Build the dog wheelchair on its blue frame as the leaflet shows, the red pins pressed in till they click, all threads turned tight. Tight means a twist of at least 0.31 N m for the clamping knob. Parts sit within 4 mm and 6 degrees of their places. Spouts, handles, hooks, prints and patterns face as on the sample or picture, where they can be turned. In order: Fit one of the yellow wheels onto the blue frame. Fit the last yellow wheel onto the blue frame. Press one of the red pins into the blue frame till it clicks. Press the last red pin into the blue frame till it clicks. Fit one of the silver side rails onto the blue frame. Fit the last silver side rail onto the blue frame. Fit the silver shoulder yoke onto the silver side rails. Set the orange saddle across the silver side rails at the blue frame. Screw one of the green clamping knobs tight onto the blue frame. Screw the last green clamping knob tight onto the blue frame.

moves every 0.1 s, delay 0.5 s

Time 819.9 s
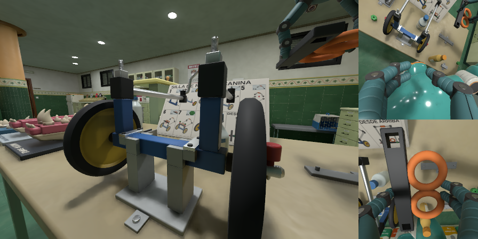C508 R566474313502600502592499462082t500448645i512548647m488548646e616444263 L476439239533587537594467491026t500522645i512479646m488479646e394424241 E492509

R441507494499467501500e459499525
R441506494500467501500e456500523
R441507494500466500500e452501521
R442507494499467500500e450502518
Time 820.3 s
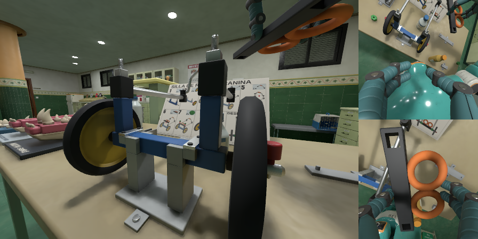C508 R543471308503600501599497512082t500448645i512548647m488548646e605438272 L476438239533587537594467491026t500522645i512479646m488479646e395424241 E492509

R447506494499471501500e456499511
R456505495500475501500e463494504
R470502497500482501500e474493500
R482502498500489500500
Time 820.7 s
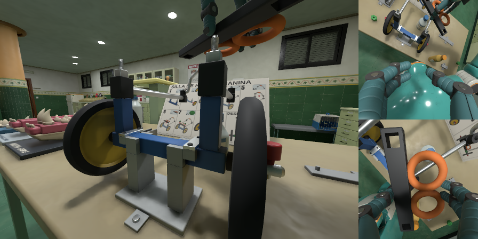C508 R517474305502600501581498559082t500448645i512548647m488548646e587436282 L476438239533587537594467491026t500522645i512479646m488479646e395424241 E492509

R492502499
R498501500500499501500
hold
hold
